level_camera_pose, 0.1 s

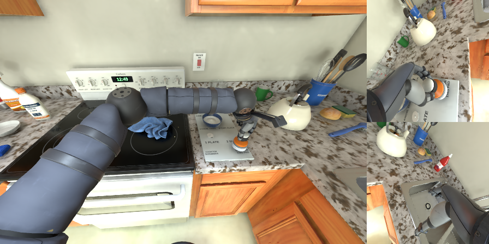R 573 256 78, 0 100 0, 75 0 66, 96, tips 15 -12 123, 21 106 124, 4 106 125, -13 107 122, -28 104 102. L 254 368 366, 0 100 -1, -75 -1 -66, 32, tips 13 -22 124, 25 -69 125, 6 -70 124, -10 -43 56, -22 -42 51. Base. Head 4 39. Camera 448, 0 63 78, 100 0 0
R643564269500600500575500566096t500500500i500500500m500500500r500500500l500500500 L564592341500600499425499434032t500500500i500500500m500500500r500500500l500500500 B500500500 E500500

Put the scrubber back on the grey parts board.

L564595341500600499425500434018t505463487i496518495m500518493r500501500l501501500 E499500
